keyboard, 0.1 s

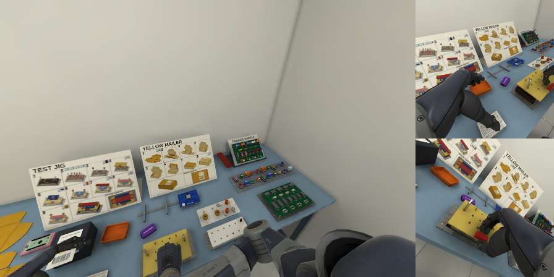R -145 648 192, -7 98 21, -32 -22 92, 21, tips 15 29 124, 24 65 125, 7 65 125, -10 41 60, -22 40 55. L -415 568 161, 53 83 19, 6 19 -98, 96, tips 15 12 123, 21 -106 124, 4 -106 125, -13 -107 122, -28 -104 102. Base. Camera 715, 0 53 85, 100 0 0

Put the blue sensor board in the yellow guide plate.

R> d1 r9 w4 ring 0 1 1 little 0 0 1
